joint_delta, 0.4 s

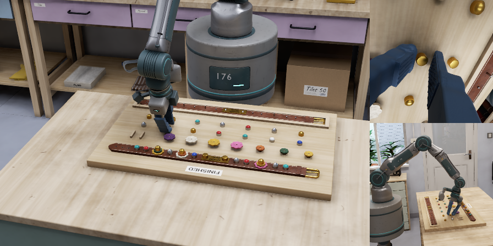R joints 19 50 96 -4 53 -97, 495 -176 43, -34 6 -94, -93 14 34, 21. Torso joints 264. Camera 1890 63 888, -85 -11 -51, -11 99 -3

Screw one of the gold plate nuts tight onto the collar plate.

R501511499499487500491
